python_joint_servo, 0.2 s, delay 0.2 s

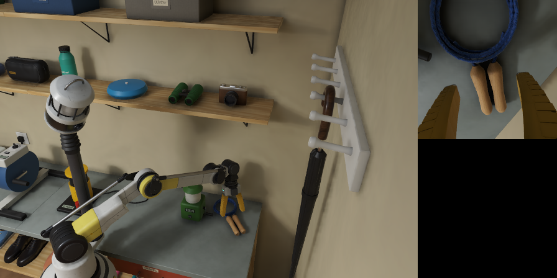R joints -50 70 105 -12 93 -76, 564 557 58, 13 -18 -98, 81 59 0, 90. Torso joints 15. Camera 791 -697 1245, -24 83 -50, 96 28 0
arm.servo_j([-0.878, 1.215, 1.838, -0.212, 1.627, -1.332])
arm.gripper.move(0.090)
torso.move(0.015)

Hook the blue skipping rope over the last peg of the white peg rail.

arm.servo_j([-0.880, 1.228, 1.856, -0.203, 1.623, -1.329])
